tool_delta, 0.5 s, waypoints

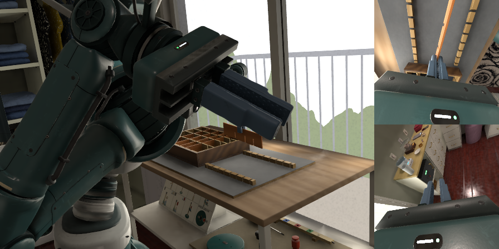R 68 74 314, 75 48 -46, -62 26 -74, 15. L 161 329 1254, -1 100 2, -90 0 -44, 2. Base. Camera 479, -2 23 97, 99 11 0

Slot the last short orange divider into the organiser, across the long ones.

R500500500 L437506503499499428498 B500500500
